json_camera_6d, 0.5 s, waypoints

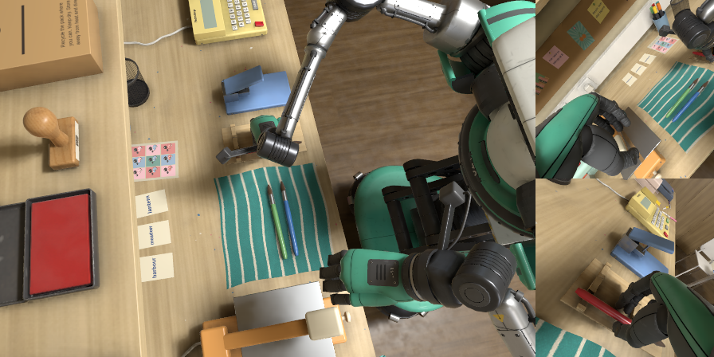R -16 -77 949, 0 36 93, -19 -92 35, 17, tips 15 30 125, 24 62 126, 6 63 126, -10 40 66, -22 39 59. L 137 150 625, -1 35 94, 99 11 -3, 33, tips 15 -23 124, 21 -71 125, 4 -71 125, -12 -72 122, -27 -74 109. Base. Camera 1651, 0 -35 -94
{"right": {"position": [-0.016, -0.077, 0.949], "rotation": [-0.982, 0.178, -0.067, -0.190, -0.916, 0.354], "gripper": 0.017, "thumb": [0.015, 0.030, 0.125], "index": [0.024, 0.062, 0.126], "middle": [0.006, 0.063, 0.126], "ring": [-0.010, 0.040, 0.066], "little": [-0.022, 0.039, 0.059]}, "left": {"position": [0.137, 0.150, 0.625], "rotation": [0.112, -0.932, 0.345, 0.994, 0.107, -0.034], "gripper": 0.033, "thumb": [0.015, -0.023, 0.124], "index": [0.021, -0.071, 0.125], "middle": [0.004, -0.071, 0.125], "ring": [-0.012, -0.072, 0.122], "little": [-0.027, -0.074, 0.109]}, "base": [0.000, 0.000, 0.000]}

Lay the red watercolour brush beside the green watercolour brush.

{"right": {"position": [-0.016, -0.077, 0.949], "rotation": [-0.982, 0.178, -0.067, -0.190, -0.916, 0.354], "gripper": 0.000, "thumb": [0.015, 0.039, 0.123], "index": [0.024, 0.055, 0.126], "middle": [0.006, 0.057, 0.125], "ring": [-0.010, 0.040, 0.066], "little": [-0.021, 0.039, 0.059]}, "left": {"position": [0.137, 0.149, 0.625], "rotation": [0.112, -0.932, 0.345, 0.994, 0.107, -0.034], "gripper": 0.033, "thumb": [0.015, -0.023, 0.124], "index": [0.021, -0.072, 0.125], "middle": [0.004, -0.072, 0.125], "ring": [-0.012, -0.072, 0.122], "little": [-0.027, -0.074, 0.109]}, "base": [0.000, 0.000, 0.000]}
